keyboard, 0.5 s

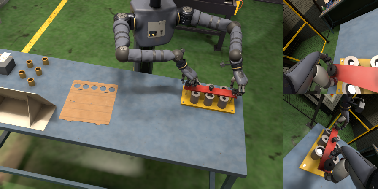R 361 1249 1314, -1 100 0, 95 1 -32, 50, tips 15 14 124, 23 79 125, 6 79 125, -10 41 65, -22 40 58. L 644 1248 1260, 0 100 0, -42 0 91, 50, tips 15 -14 124, 24 -79 126, 6 -79 125, -10 -40 65, -21 -39 59. Base. Camera 1371, 4 72 69, 100 -5 0

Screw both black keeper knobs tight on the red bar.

R> q45 little 1 -1 2 L> d1 q45
